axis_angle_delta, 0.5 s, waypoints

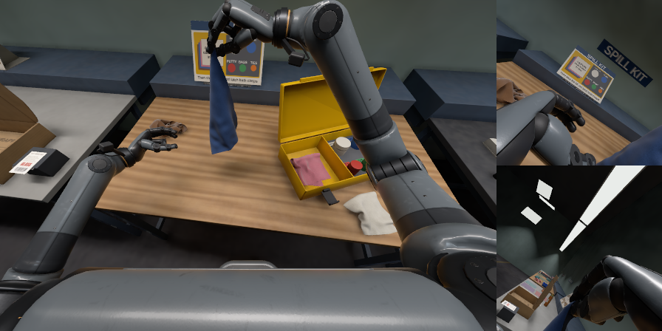R 557 78 502, 12 77 -63, 12 62 78, 0, tips 16 40 124, 24 53 125, 6 50 126, -14 43 56. L 534 270 229, 26 -92 -28, -96 -28 2, 44, tips 17 -16 124, 26 -77 125, 6 -77 125, -13 -40 67. Base. Head 0 55. Camera 122 0 660, 57 0 -82, 0 -100 0

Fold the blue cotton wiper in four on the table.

right position: -1.4 0.2 -0.1; rotation: 0.08 0.02 1.00 15.2; thumb: 0.3 2.2 -0.8; index: -0.1 -1.0 -0.4; middle: 0.0 -1.0 -0.6; ring: 0.0 0.0 0.0
left position: 0.3 -0.1 0.2; rotation: -0.36 -0.13 -0.92 5.9; thumb: 0.0 0.0 0.0; index: 0.0 0.0 0.0; middle: 0.0 0.0 -0.1; ring: 0.0 -0.1 0.0
base: 0.0 0.0 0.0
